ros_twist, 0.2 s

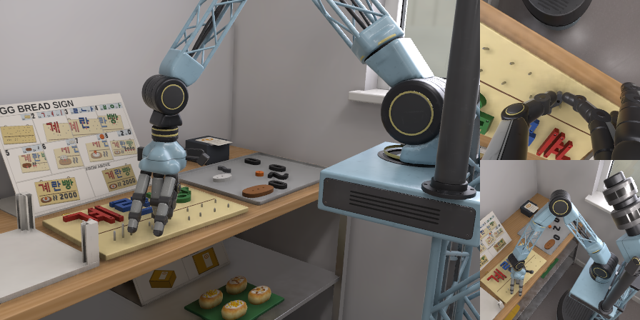R 543 273 53, 1 0 -100, -36 93 -1, 8, tips 0 -18 176, 30 114 166, 0 14 178, -30 110 168. Camera -266 1140 490, 55 -80 -25, -82 -58 3

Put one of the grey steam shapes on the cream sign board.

twist: {linear: {x: -0.004, y: -0.001, z: -0.023}, angular: {x: 0.01, y: -0.02, z: -0.03}}
gripper: {position: 0.000}
thumb: {thumb_x: 0.000, thumb_y: 0.000, thumb_z: 0.000}
index: {index_x: 0.000, index_y: 0.000, index_z: 0.000}
middle: {middle_x: 0.000, middle_y: 0.000, middle_z: 0.000}
ring: {ring_x: 0.000, ring_y: 0.000, ring_z: 0.000}
